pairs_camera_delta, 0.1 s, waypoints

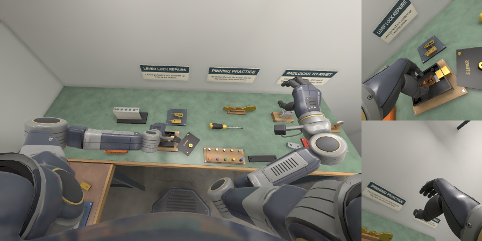R 382 -99 516, 8 -31 95, 7 -95 -31, 50, tips 15 14 124, 21 79 126, 4 79 125, -12 80 122, -28 82 109. L -97 85 755, 0 50 87, -3 86 -50, 18, tips 15 -23 125, 15 -70 126, 7 -44 74, -9 -40 65, -21 -39 60. Base. Head 3 58. Camera 740, 0 -53 -85

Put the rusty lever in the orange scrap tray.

R: position x=+0 y=+0 z=+0 rotation rx=-0.3 ry=-0.8 rz=+0.1 thumb thumb_x=+0 thumb_y=+0 thumb_z=+0 index index_x=+0 index_y=-1 index_z=+0 middle middle_x=+0 middle_y=+0 middle_z=+0 ring ring_x=+0 ring_y=+0 ring_z=+0 little little_x=+0 little_y=+0 little_z=-1 | L: position x=+0 y=+3 z=+6 rotation rx=-0.2 ry=+0.5 rz=+0.7 grip=+1 thumb thumb_x=-1 thumb_y=+0 thumb_z=+0 index index_x=+0 index_y=+0 index_z=+0 middle middle_x=+0 middle_y=+0 middle_z=+0 ring ring_x=+0 ring_y=+1 ring_z=-1 little little_x=+0 little_y=+0 little_z=+0 | base forward=+0 left=+0 turn_left=+0.0
